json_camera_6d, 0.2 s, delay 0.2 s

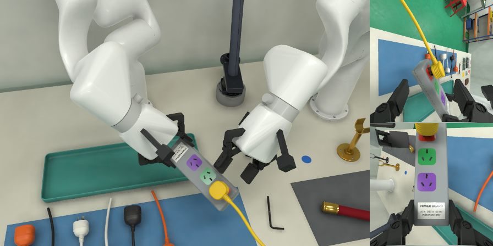R -19 65 831, 67 51 54, -65 76 9, 59. L 109 102 753, -54 82 18, -72 -34 -60, 82. Camera 848, 0 -67 -74
{"right": {"position": [-0.019, 0.065, 0.831], "rotation": [0.364, 0.409, -0.837, -0.649, 0.756, 0.087], "gripper": 0.059}, "left": {"position": [0.109, 0.102, 0.753], "rotation": [0.435, 0.457, -0.776, -0.719, -0.343, -0.605], "gripper": 0.082}}

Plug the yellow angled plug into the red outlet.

{"right": {"position": [-0.019, 0.065, 0.830], "rotation": [0.363, 0.404, -0.840, -0.646, 0.758, 0.086], "gripper": 0.050}, "left": {"position": [0.110, 0.110, 0.757], "rotation": [0.611, 0.579, -0.540, -0.494, -0.254, -0.832], "gripper": 0.082}}
